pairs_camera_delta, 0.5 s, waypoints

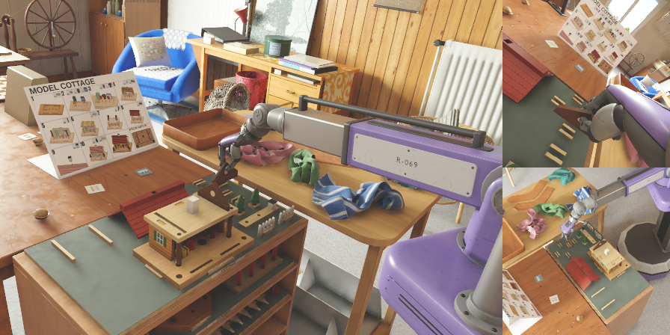R -70 3 1319, -10 89 43, -76 -35 55, 3, tips 17 49 118, 24 67 124, 6 67 124, -9 31 78, -18 32 70. Base. Camera 692, 10 -90 -43

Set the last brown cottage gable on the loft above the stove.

position x=-59 y=-31 z=-96 rotation rx=-1.1 ry=+16.9 rz=+8.7 grip=-3 thumb thumb_x=+2 thumb_y=+15 thumb_z=-9 index index_x=-1 index_y=-5 index_z=-1 middle middle_x=+0 middle_y=-5 middle_z=-1 ring ring_x=+0 ring_y=+0 ring_z=-1 little little_x=+0 little_y=+0 little_z=+1 | base forward=+0 left=+0 turn_left=+0.0
